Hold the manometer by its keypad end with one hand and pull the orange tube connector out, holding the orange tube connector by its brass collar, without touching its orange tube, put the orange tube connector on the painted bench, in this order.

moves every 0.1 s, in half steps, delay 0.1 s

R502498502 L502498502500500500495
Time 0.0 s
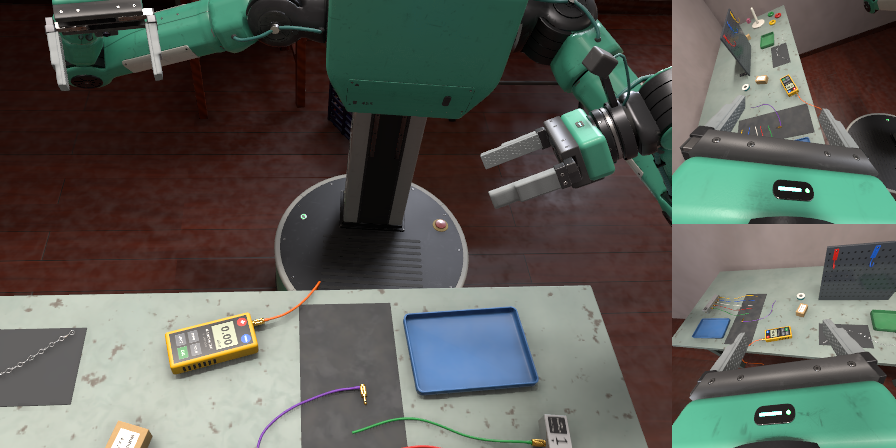C553 R431635408523546414404497473110e388691490 L551636369414550492516542589110e655679398

R504504496500496502500 L496504502502498500500
R505514486502490504496 L484514503502496498488
R507528469504480506500 L468530503506494496500
R508544455505470510497 L454542502509490491488
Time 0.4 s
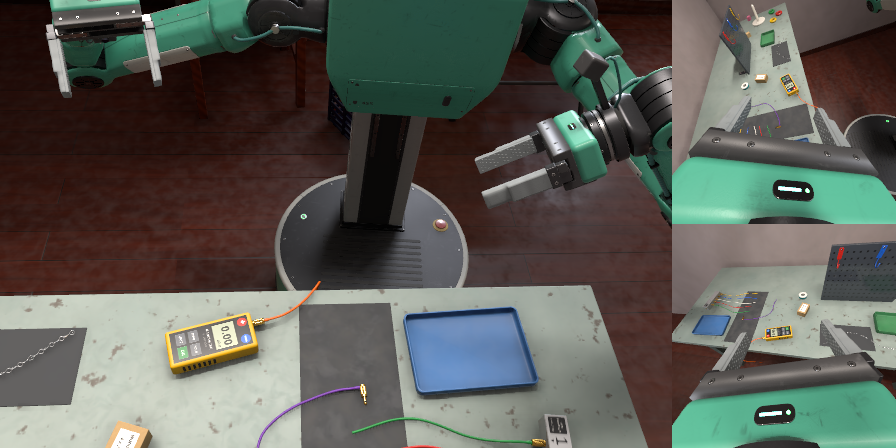C553 R431638406526548416405496468106e388692490 L548638369414551491515541590094e654679397

R510552447507466511500 L446550502511486491500
R509554445507464511497 L444552505509486491489
R512554447507464513500 L446554504509486491500
R510554449507464513497 L446552502511488491488
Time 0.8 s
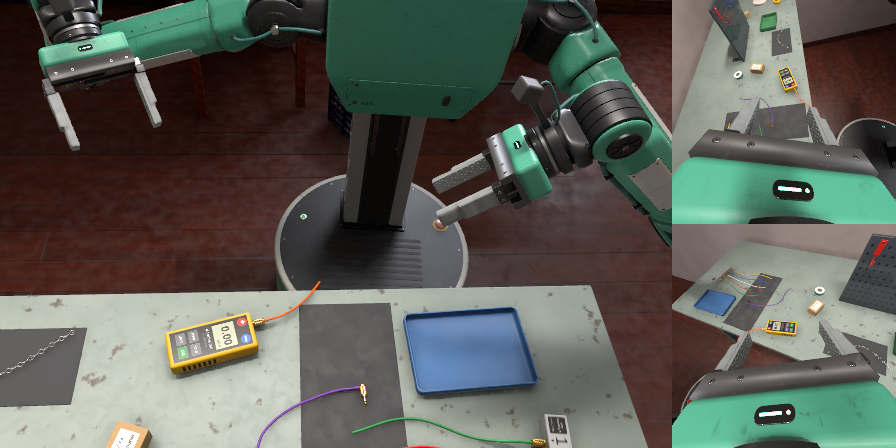C553 R433651392544556429419490442100e387689490 L535651370420558487508532594071e647680394

R510554449507464511500 L446552502511488491500
R510556447507464511496 L446554502511486491489
R512556449507464511500e479406492 L446554504509486491500
R512554453507464511500e479364494 L448552504509486491500
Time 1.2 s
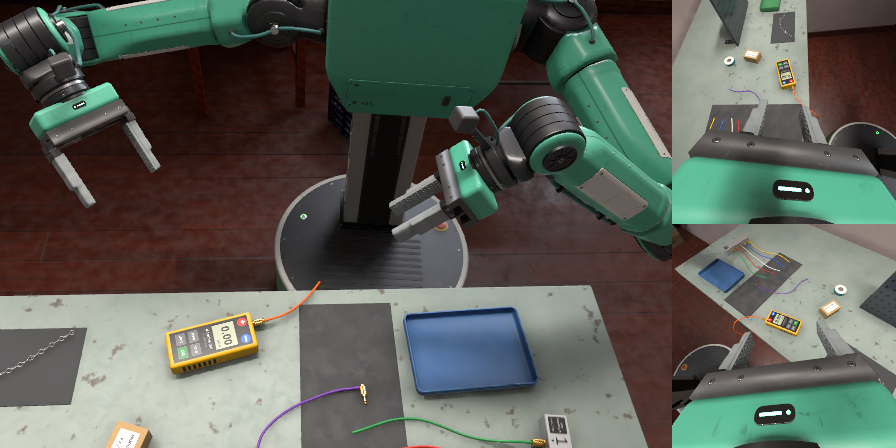C553 R435663380556564446439488422093e383675488 L522663370425565485501524597047e638682391

R507552459505466512500e488320497 L452550504509488491488
R501550462505470512500e506300475 L456548504509490491500
R503550462505472512495e524320446 L458546503509488491491
R506554457507468511500e533364415 L456550502509488491500
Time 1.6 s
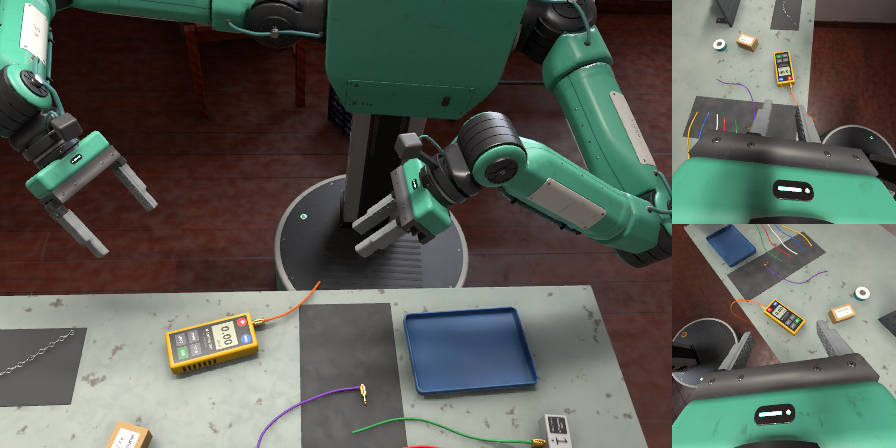C553 R435673372560570461457487411088e382646486 L513672370431570484495518598027e631683389

R506558455507466511500e537410395 L450556502509488491500
R508562455507464511500 L448560502511486491500
R508562457507464511500 L450560502511486491500
R509562461507464511500e545478388 L454558502511486491500
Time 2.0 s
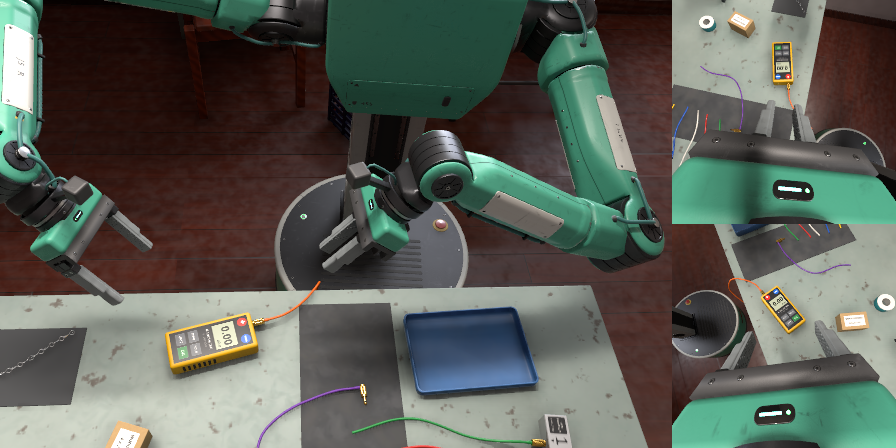C553 R436686362562577481483490402088e390625466 L502685370438576483486511598026e621685388

R509564465505466512500e549488390 L456558502509486491500
R509566469505466514500e549504394 L458562501509488491500
R510568473507466513500 L460564503509488491500
R512566479507468511500 L466560501509488491500
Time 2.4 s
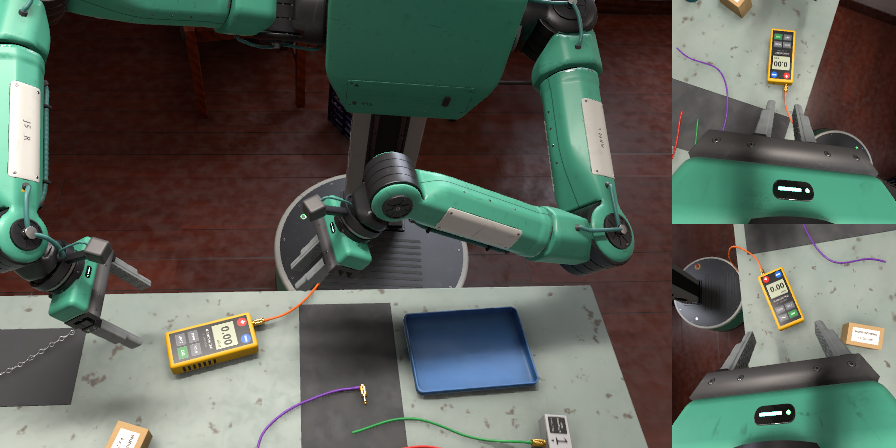C553 R438701354557582501510494401088e399622443 L493699370445582483477504597026e610688388

R513560487505472510500 L474554500509490491500
R510544497503478508500 L484540499508492495500
R508526503502486506500 L490526501504494498500
L498512502
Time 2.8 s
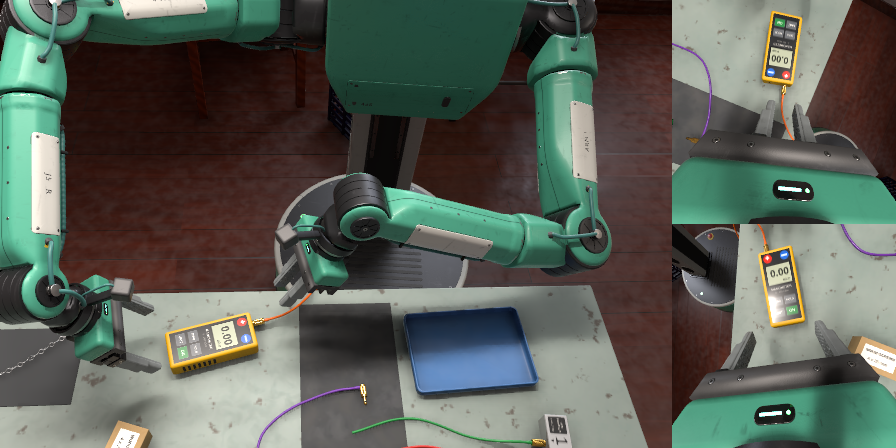C553 R441713351550585515530500404088e408627428 L487710370451586485470500595026e603692389

R502500504
hold
hold
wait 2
R502496502 L502496502
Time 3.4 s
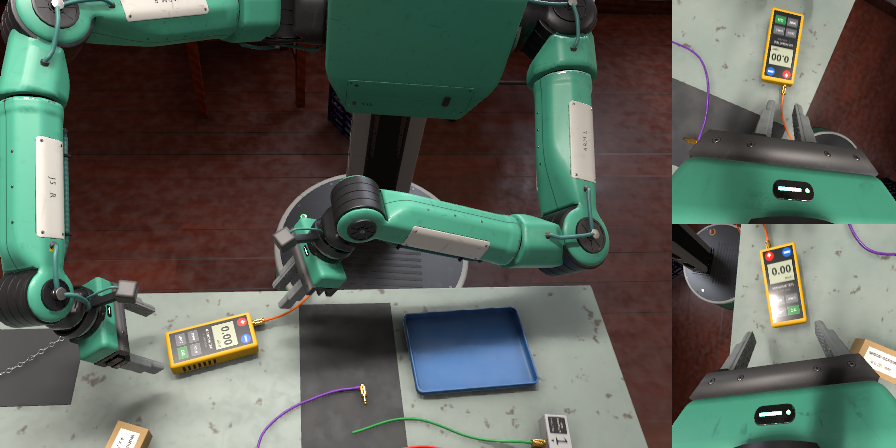C553 R441714351549586516530500405088e408627428 L487711370451586485470500595026e602692389

L502494504
R504496504
hold
R502496502
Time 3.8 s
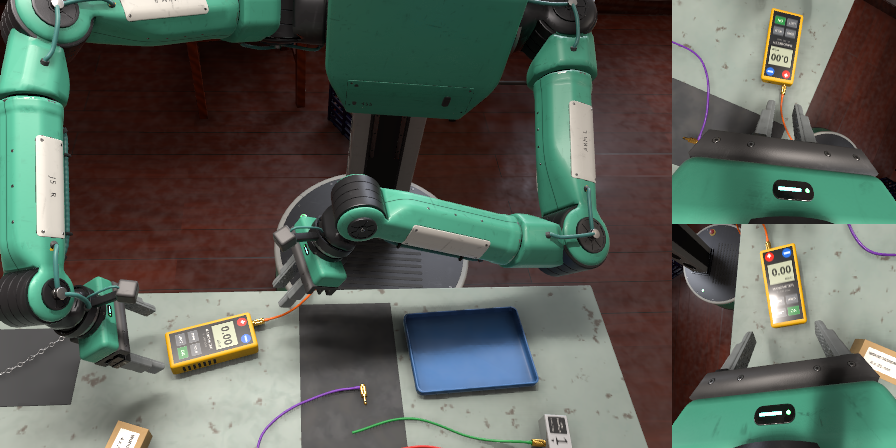C553 R441713351549586516530500405088e408627428 L487710370451586485470500595026e602692389

hold
R506504501 L500506500
R516514501 L496514498
R524526500 L490524497
R528534502 L486530495
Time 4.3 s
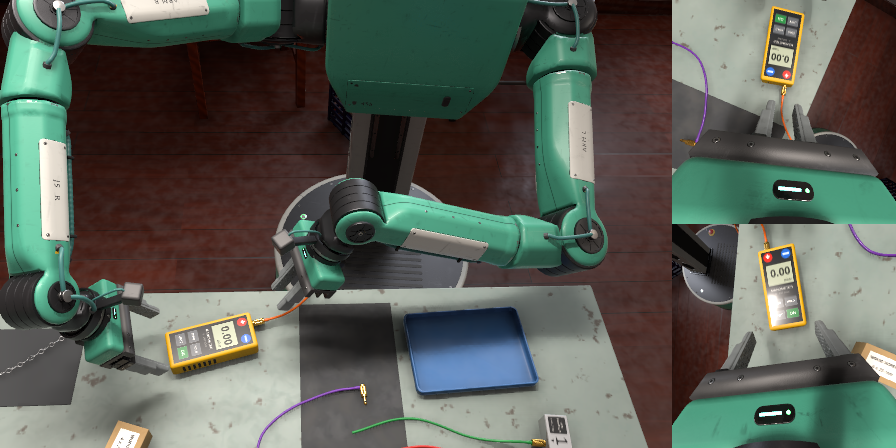C553 R443717351549586516530500405088e409628426 L486713369451586485470500595026e602693390

R529536506 L484532495e483520509
R527534508 L486530497
R523526506 L490524499
R514520505 L494516499
